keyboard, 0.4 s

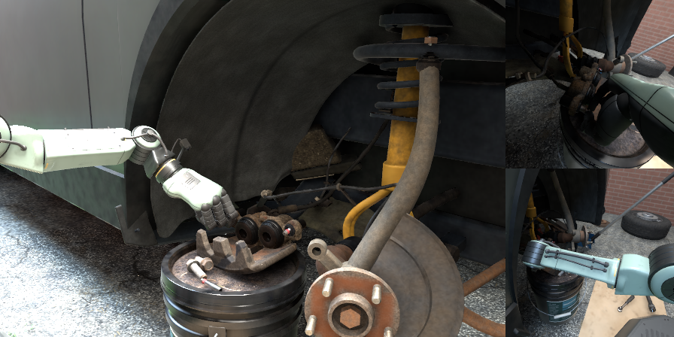R -68 423 1107, 35 91 21, 71 -11 -69, 0, tips 25 46 127, 25 67 129, 8 54 76, -13 51 67. Camera 833, 0 25 97, 100 -1 0

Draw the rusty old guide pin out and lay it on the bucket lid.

> a5 r7 s6 i1 j5
